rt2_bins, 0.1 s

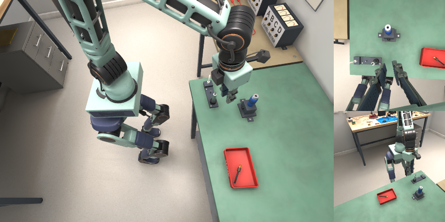R 463 -109 176, 15 6 -99, 42 -91 1, 21. Base. Camera 313 -434 696, -11 46 -88, 99 2 -11

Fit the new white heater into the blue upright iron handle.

0 124 147 128 126 133 118 217 128 128 128
